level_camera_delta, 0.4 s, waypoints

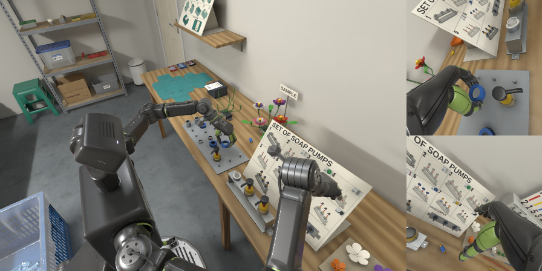R 259 579 367, 0 100 0, 89 0 45, 96, tips 15 -12 123, 21 106 124, 4 106 125, -13 107 122, -28 104 102. L 44 765 831, 0 100 -1, -92 0 39, 34, tips 15 -23 124, 24 -72 125, 6 -72 125, -10 -40 60, -21 -40 54. Base. Camera 849, -6 65 76, 100 9 0

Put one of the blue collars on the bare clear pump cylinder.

R500500499500500500500 L510450420500508500486t502479494i498512497m500510497r500499497l500499498 B500500500
